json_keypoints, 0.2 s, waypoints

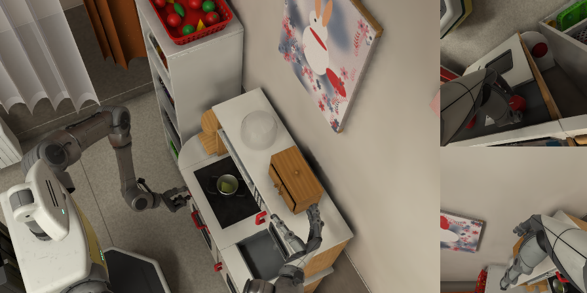R 649 -234 1211, 14 98 13, 93 -9 -35, 104, tips 9 -10 133, 25 112 135, 7 113 135, -11 113 131. L 494 216 566, 100 0 -1, 1 24 97, 21, tips 14 -26 134, 16 -77 136, 7 -48 68, -11 -46 60. Camera 283 -576 2450, 20 43 -88, 90 -43 -1
{"right": {"points": [632.1, -352.0, 1195.7, 591.5, -228.7, 1233.0, 706.7, -239.7, 1189.1], "thumb": [8.8, -9.9, 133.1], "index": [24.9, 112.2, 134.9], "middle": [6.5, 112.7, 135.4], "ring": [-11.4, 113.1, 131.4]}, "left": {"points": [374.2, 216.1, 566.7, 494.4, 220.9, 585.9, 494.1, 211.1, 546.2], "thumb": [14.4, -25.6, 134.3], "index": [15.9, -76.9, 135.9], "middle": [7.3, -48.2, 68.1], "ring": [-10.8, -46.3, 60.1]}}

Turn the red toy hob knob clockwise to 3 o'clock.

{"right": {"points": [632.0, -351.5, 1195.7, 591.5, -228.2, 1232.9, 706.7, -239.2, 1189.1]}, "left": {"points": [355.2, 216.2, 568.3, 475.3, 221.4, 587.7, 475.2, 211.5, 548.0], "thumb": [14.5, -25.0, 134.0], "index": [16.3, -76.4, 135.6], "middle": [7.3, -48.0, 68.3], "ring": [-10.8, -46.1, 60.4]}}
